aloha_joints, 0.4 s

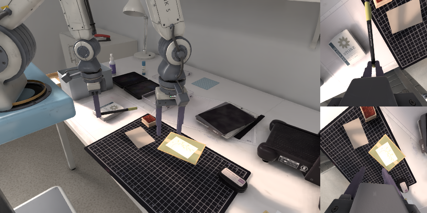R joints 26 36 126 0 18 -82, 592 -339 113, 0 0 -100, 83 -56 0, 50. L joints -45 44 129 -2 8 23, 510 -47 63, 0 0 -100, -40 -91 0, 10. Torso joints 718. Camera 245 -653 484, 59 61 -53, 73 -69 3
[-0.793, 0.764, 2.244, -0.034, 0.135, 0.410, 0.12, 0.459, 0.633, 2.193, -0.002, 0.313, -1.431, 0.62, 0.718]

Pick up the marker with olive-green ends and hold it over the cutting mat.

[-0.949, 0.829, 2.012, 0.005, 0.301, 0.191, 0.00, 0.586, 0.635, 2.176, 0.009, 0.330, -1.904, 0.62, 0.718]
